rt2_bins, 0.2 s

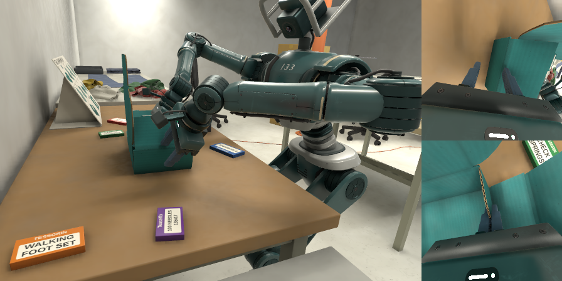R 542 -95 26, 57 2 -82, 3 -100 -1, 2. L 517 199 81, 32 -57 -76, 2 -79 61, 49. Base. Camera 619 818 319, -31 -90 -31, -95 31 4

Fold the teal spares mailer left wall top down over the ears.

0 128 128 128 128 128 128 255 128 109 136 127 118 136 140 128 128 128
